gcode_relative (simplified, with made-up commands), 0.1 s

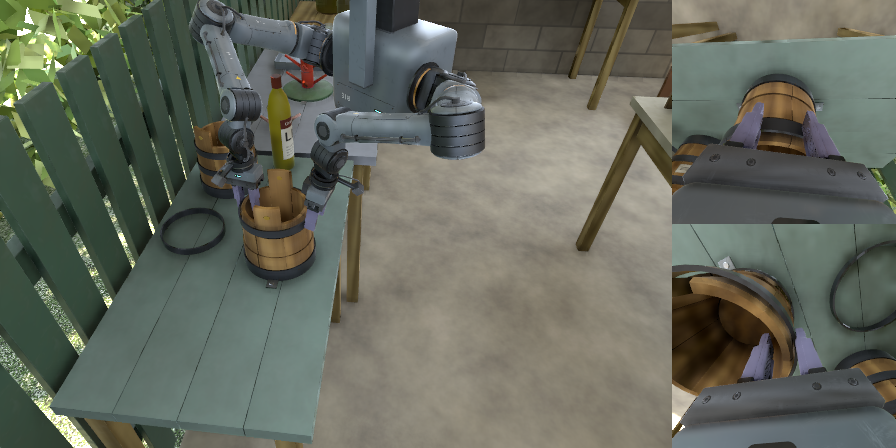R 472 -66 174, -1 0 -100, 45 -89 -1, 33. L 384 109 174, 10 -19 -98, 89 45 0, 55. Base. Camera 988 820 970, -52 -54 -66, -72 70 -1

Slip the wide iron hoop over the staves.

T1 G91 G1 X0.2 Y-0.5 Z-2.1 A-0.2 B0.1 C0.0 S31.0
T2 G91 G1 X0.3 Y-0.1 Z-2.9 A0.0 B0.0 C0.0 S55.2
